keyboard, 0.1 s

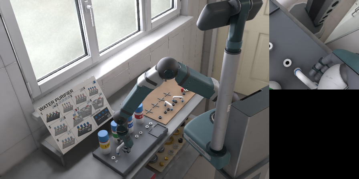R -138 1076 1008, -46 80 39, 61 60 -52, 32, tips 15 23 124, 21 70 125, 5 70 125. Base. Camera 1166, -4 57 82, 100 6 0

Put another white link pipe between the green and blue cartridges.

> d4 r8 w1 e1 x1
